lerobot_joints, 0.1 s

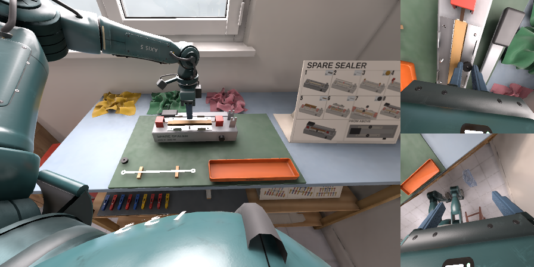R joints 143 70 -107 109 -61 115 -137, 337 -341 305, 0 1 -100, 0 -100 -1, 110. L joints 118 32 -128 86 -64 71 152, 521 202 96, 0 0 -100, 94 33 0, 22. Torso joints 246. Base. Head 18 45. Camera 107 25 436, 67 22 -71, 31 -95 0
{"right_j1.pos": 143.1, "right_j2.pos": 69.7, "right_j3.pos": -106.8, "right_j4.pos": 109.1, "right_j5.pos": -60.6, "right_j6.pos": 114.8, "right_j7.pos": -136.6, "right_grip.pos": 100, "left_j1.pos": 117.6, "left_j2.pos": 32.0, "left_j3.pos": -128.2, "left_j4.pos": 86.5, "left_j5.pos": -64.3, "left_j6.pos": 70.6, "left_j7.pos": 151.7, "left_grip.pos": 20, "t1.pos": 245.6, "forward.pos": 0.0, "left.pos": 0.0, "turn_left.pos": 0.0, "pan.pos": 17.9, "tilt.pos": 44.9}

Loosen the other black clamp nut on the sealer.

{"right_j1.pos": 143.1, "right_j2.pos": 69.7, "right_j3.pos": -106.9, "right_j4.pos": 109.1, "right_j5.pos": -60.6, "right_j6.pos": 114.8, "right_j7.pos": -136.7, "right_grip.pos": 100, "left_j1.pos": 117.5, "left_j2.pos": 31.9, "left_j3.pos": -128.1, "left_j4.pos": 86.4, "left_j5.pos": -64.3, "left_j6.pos": 70.7, "left_j7.pos": 151.2, "left_grip.pos": 33, "t1.pos": 245.6, "forward.pos": -0.1, "left.pos": 0.1, "turn_left.pos": 0.0, "pan.pos": 17.9, "tilt.pos": 44.9}
